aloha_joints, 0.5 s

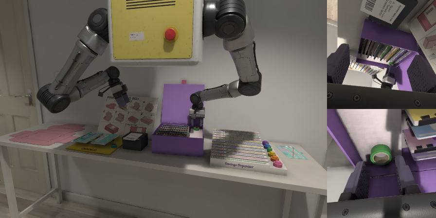R joints 49 24 -84 82 44 -68 60, 519 -99 922, 20 2 -98, -8 100 0, 43. L joints -17 38 6 135 59 -97 -47, 290 291 1073, 9 -38 -92, 97 24 0, 94. Torso joints 647. Base. Camera -679 -203 1253, 95 26 -20, 26 -96 0
[-0.301, 0.657, 0.097, 2.363, 1.030, -1.691, -0.828, 1.00, 0.859, 0.422, -1.465, 1.430, 0.765, -1.188, 1.043, 0.46, 0.647, 0.000, 0.000, 0.000]

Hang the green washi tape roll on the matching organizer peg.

[-0.302, 0.657, 0.097, 2.363, 1.030, -1.692, -0.828, 1.00, 0.825, 0.393, -1.470, 1.350, 0.743, -1.132, 1.021, 0.46, 0.647, 0.000, 0.000, 0.000]
